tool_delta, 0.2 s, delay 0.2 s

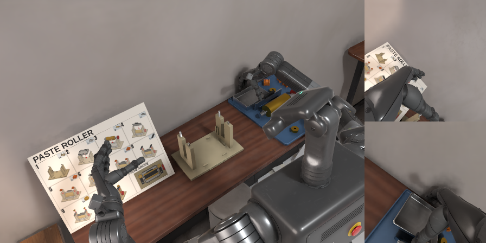R 193 947 1142, 0 100 -1, -57 1 82, 96, tips 13 -18 121, 21 98 126, 4 99 125, -12 99 122, -28 99 105. L -234 642 566, 52 -7 85, 86 3 -52, 96, tips 15 12 123, 21 -106 124, 4 -106 125, -13 -107 122, -28 -104 102. Base. Camera 1002, -8 69 72, 99 11 0

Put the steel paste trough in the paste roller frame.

R498498523494499500475t502528506i500491501m500495500r500499500l500499501 L501500501500500500500 B500500500
